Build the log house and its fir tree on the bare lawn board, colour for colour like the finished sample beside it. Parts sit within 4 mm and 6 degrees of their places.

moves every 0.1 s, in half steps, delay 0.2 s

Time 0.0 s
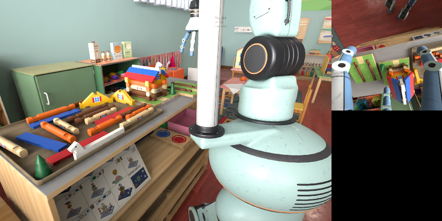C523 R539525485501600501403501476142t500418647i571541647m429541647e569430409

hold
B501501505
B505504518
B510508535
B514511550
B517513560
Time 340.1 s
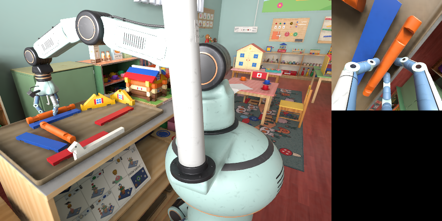C523 R372590448499600501417499556037t500473646i523514647m477513647e449501414

Rt500513500i497498500m503498500
hold
Rt500513500
Rt500517497i496496499m504497499
Rt500521495i495493498m505494499
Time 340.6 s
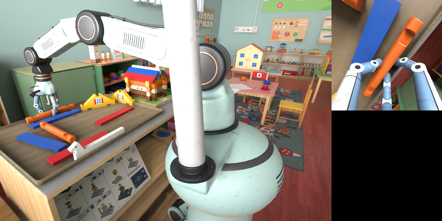C523 R372590448499600501417499556032t500480648i522515647m478514647e449501414

R500502500t500524492i493489497m507490498
Rt500525487i492485495m508485496
Rt500524485i490480493m509480494
Rt500519487i489476490m509476491
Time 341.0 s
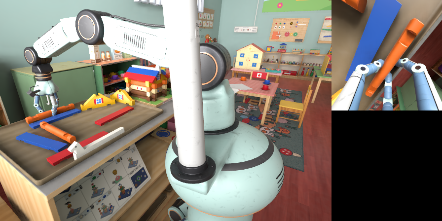C523 R372590448499600501417499556030t500485650i521517648m479517648e449501414

hold
hold
hold
R500490500
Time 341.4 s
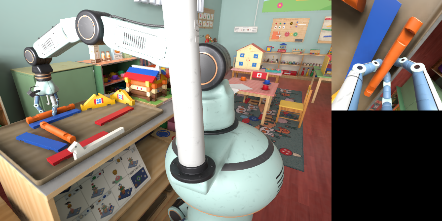C523 R372590448499600501417499556029t500480649i521511646m479511647e449501414

R502474501
R509452505
R514440508
R511460506
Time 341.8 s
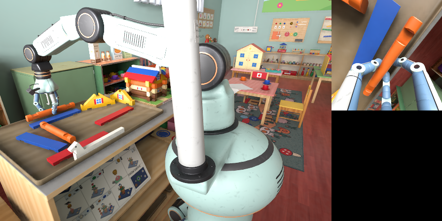C523 R373584448499600501417499556029t500479649i520511646m479510647e450497414

hold
hold
hold
R500498500501500498500
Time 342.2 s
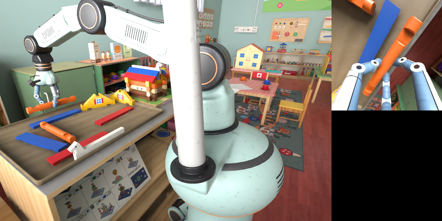C523 R374579449499600501417499556029t500479649i520511646m479510647e451493414

R506488506501502498500
R520468513
R540450526500506500500
R560442537500510500500
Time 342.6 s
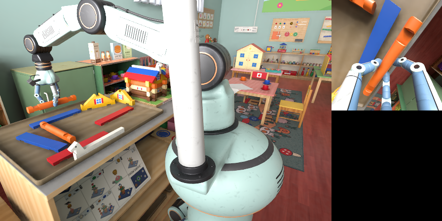C523 R377575451500600501418499557029t500479649i520511646m479510647e453490414

R571444545500516500500
R578450549498520499500
R581456553498522499500
R582460554500526500500
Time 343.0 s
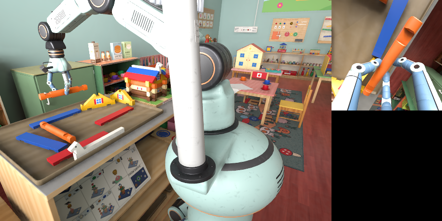C523 R393563461499600501426499567029t500479649i520511646m479510647e463475417

R582464554500526500500
R582466554499526497500
R582466554499526497500
R582466554500526500500
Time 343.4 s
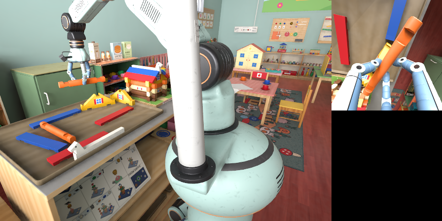C523 R409556472499600500439499579029t500479649i520511646m479510647e474464421

R584466554500526500500
R584466554501528498500
R582466554501528498500
R582466554498526499500
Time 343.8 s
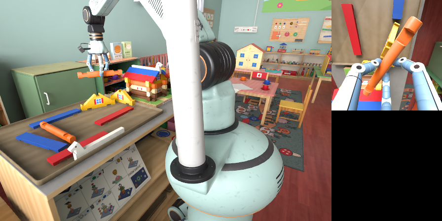C523 R428549484499600501456499590029t500479649i520511646m479510647e484457423

R584464554500526500500
R582466554501526498500
R582466554501526498500
R584466554500526500500
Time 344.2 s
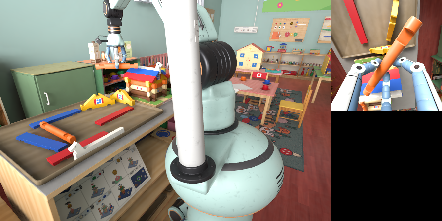C523 R449540497499600501478499598029t500479649i520511646m479510647e493454426

R582466554498526499500
R582466554499526497500
R582466554501526498500
R584466554500526500500
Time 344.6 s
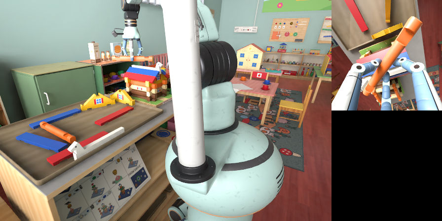C523 R465533508500600500495500600029t500479649i520511646m479510647e500453430

R584466554500526500500
R582466555501526498500
R582466555501526498500
R582466554500526500500
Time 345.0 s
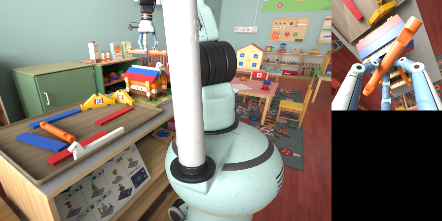C523 R486525522500600500518500598029t500479649i520511646m479510647e507455436

R584470554500526500500
R585478557501526498500
R583496556501526498500
R582518554500526500500
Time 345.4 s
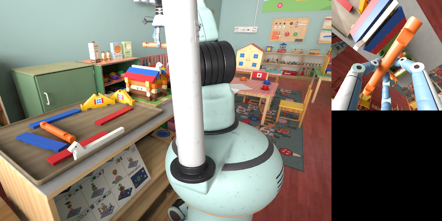C523 R502519532500600500535500594029t500479649i520511646m479510647e515463446

R576544548500524500500
R561570539500520500500
R543586530501514498500
R530596521501510498500
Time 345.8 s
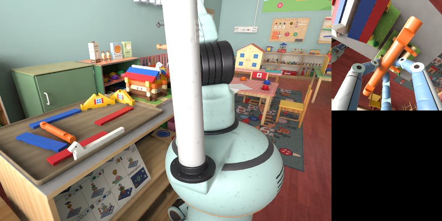C523 R519528543499600500551501586029t500479649i520511646m479510647e523475456

R520600513
R511600508502502501500
R507588504
R504576502
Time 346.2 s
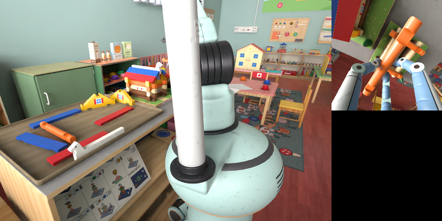C523 R523550546499600500555500583029t500479649i520511646m479510647e525480459

R502554501
R500534500
R500518500
R500510500
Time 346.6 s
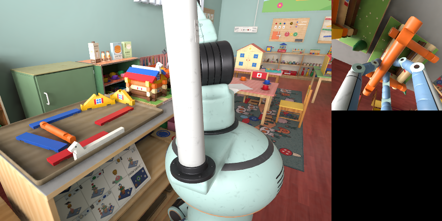C523 R524563547499600500555500583029t500479649i520511646m479510647e524483461

R500506500
hold
hold
R500500500
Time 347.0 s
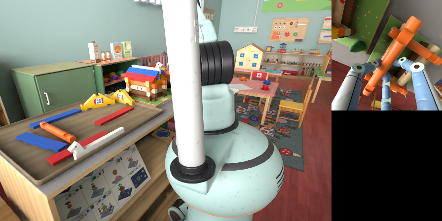C523 R524565547499600501555500583029t500479649i520511646m479510647e524483461

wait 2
R504500505492500502500
R508502507485498508500
R507506504
R504506502496500503500
R498504499
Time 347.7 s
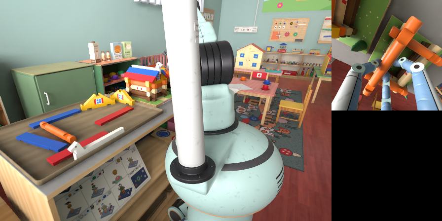C523 R525565547496600494555507583029t500479649i520511646m479510647e527491465

R498508499
R500510500
R500510500
R500508500
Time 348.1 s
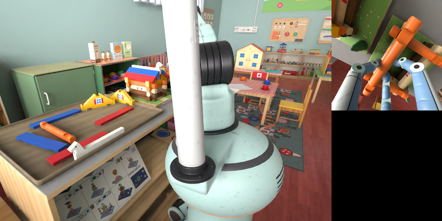C523 R525567547496600493555508583029t500479649i520511646m479510647e527493465

R500508500
R500508500
R500506500500498500500
hold
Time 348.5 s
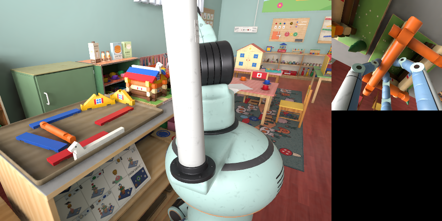C523 R525569547496600493555508583029t500479649i520511646m479510647e527493465

hold
R500500500
hold
Rt500506498i500501501m501501500
Rt500502499i500501500
Rt500499500i501500500m499500500
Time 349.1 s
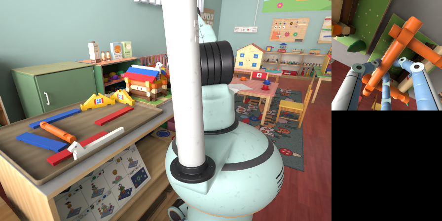C523 R525569547496600493554508584029t500479649i520511646m479510647e527493465

Rt500497500i503500500m497500500
Rt500495500i505501500m495501500
Rt500483497i514507499m486507499
Rt500486497i513507500m489507500
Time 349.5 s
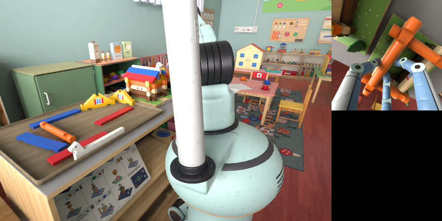C523 R525569547496600493554508584035t500475650i522513647m477512647e527493465

Rt500493498i507504500m495504500
Rt500501499i499500500m501501500
hold
hold
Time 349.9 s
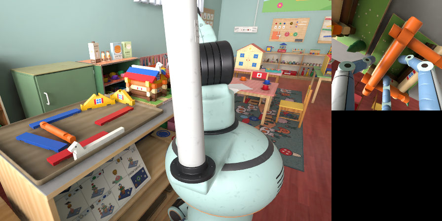C523 R525569547496600493554508584056t500464647i532518646m469518647e527493465

Rt500501500
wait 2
R501496503
R501484503
R501468503
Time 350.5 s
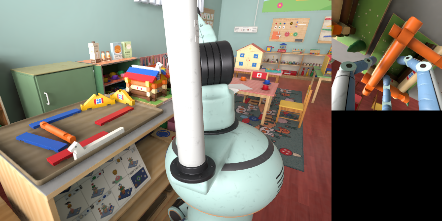C523 R525569547496600493554508584054t500465647i530517646m470518647e527494466

R500442500
R497424496
R487408486
R476404473
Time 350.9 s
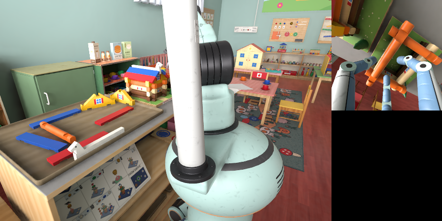C523 R525557547496600493554508584054t500465647i530517646m470518647e527491465

R460410456
R449428443500500500500
R441442432
R436458425
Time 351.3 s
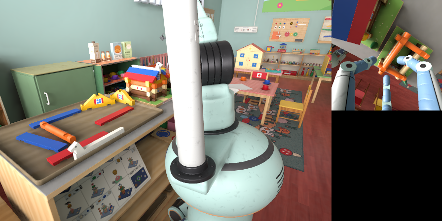C523 R517538539496600494554507584053t500465647i530517646m470518647e522473455

R434472421500500500500
R430480419501500498500
R428484418
R428486418
